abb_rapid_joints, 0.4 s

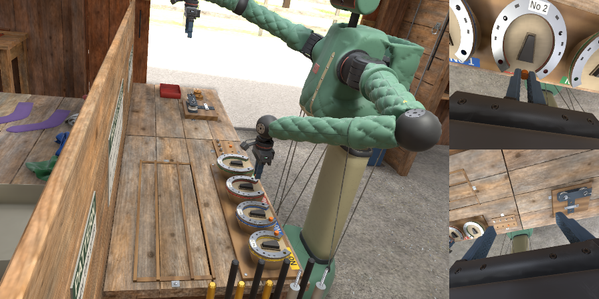R joints 111 51 -95 103 -75 98 -127, 755 -268 1370, 0 0 -100, 0 -100 0, 110. L joints 89 77 -115 132 -109 71 -123, 508 384 971, 0 0 -100, -2 -100 0, 13. Torso joints 828. Base. Camera 977 1530 1664, -24 -86 -44, -97 19 15
T_ROB_R: MoveAbsJ [110.8,51.1,-94.9,103.3,-75.0,97.8,-127.3], vmax, fine, tool0;
T_ROB_R: g_MoveTo 110.0;
T_ROB_L: MoveAbsJ [88.6,77.1,-115.1,132.0,-108.8,70.6,-122.9], vmax, fine, tool0;
T_ROB_L: g_MoveTo 12.9;
Set_torso [827.9];
Set_base [0.0,0.0,0.0];

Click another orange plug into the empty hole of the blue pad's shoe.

T_ROB_R: MoveAbsJ [110.7,51.0,-94.9,103.1,-75.0,97.8,-127.5], vmax, fine, tool0;
T_ROB_L: MoveAbsJ [87.6,87.1,-112.7,126.0,-105.8,69.9,-139.3], vmax, fine, tool0;
T_ROB_L: g_MoveTo 0.0;
